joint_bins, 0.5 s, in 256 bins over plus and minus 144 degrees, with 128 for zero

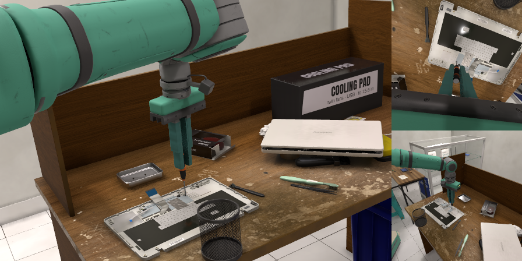R joints 27 90 -110 61 -79 72 152, 803 4 850, 1 3 -100, -87 50 0, 14. Camera -182 -339 1323, 89 28 -36, 26 -96 -9

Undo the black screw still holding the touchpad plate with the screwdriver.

127 126 130 124 127 131 73 11
